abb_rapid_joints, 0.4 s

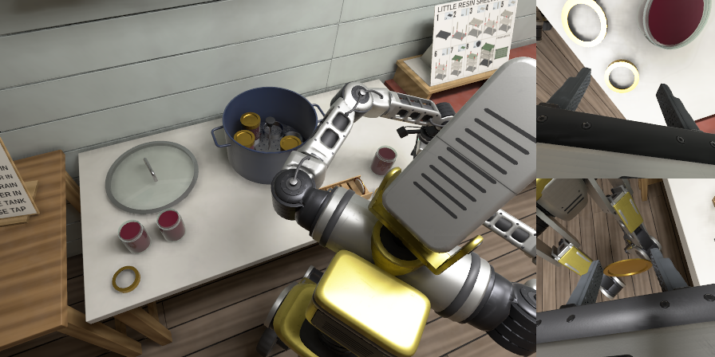R joints 65 38 -85 115 -70 73 -75, 239 -28 98, -58 41 -71, 58 81 0, 64. L joints 98 5 -113 63 -72 74 155, 527 21 119, -1 0 -100, 98 20 -1, 88. Torso joints 352. Base. Camera -290 72 931, 49 31 -81, 55 -83 2
T_ROB_R: MoveAbsJ [64.7,37.7,-85.4,115.0,-69.7,73.4,-74.9], vmax, fine, tool0;
T_ROB_R: g_MoveTo 64.1;
T_ROB_L: MoveAbsJ [98.2,5.4,-113.3,62.9,-71.7,74.4,155.0], vmax, fine, tool0;
T_ROB_L: g_MoveTo 88.3;
Set_torso [352.4];
Set_base [0.0,0.0,0.0];

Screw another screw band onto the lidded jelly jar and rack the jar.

T_ROB_R: MoveAbsJ [64.7,37.8,-85.4,115.0,-69.6,73.4,-75.0], vmax, fine, tool0;
T_ROB_R: g_MoveTo 60.5;
T_ROB_L: MoveAbsJ [91.7,-4.3,-113.8,48.9,-72.2,73.6,153.8], vmax, fine, tool0;
